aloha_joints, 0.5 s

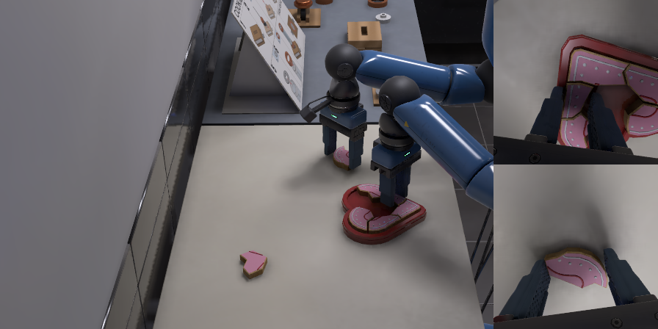R joints -4 -6 113 0 -107 140, 392 -194 20, 0 0 -100, 70 -72 0, 65. L joints -49 -3 113 0 -109 7, 293 -34 33, 0 0 -100, 68 74 0, 32. Torso joints 707. Base. Camera 421 1297 1014, 10 -82 -56, -100 -8 -6
[-0.863, -0.060, 1.965, 0.001, -1.903, 0.120, 0.34, -0.067, -0.108, 1.974, 0.004, -1.863, 2.440, 0.69, 0.707, 0.000, 0.000, 0.000]

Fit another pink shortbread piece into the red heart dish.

[-0.808, -0.036, 2.025, 0.001, -1.987, 0.185, 0.76, -0.068, -0.087, 2.060, 0.003, -1.970, 2.441, 0.66, 0.707, 0.000, 0.000, 0.000]
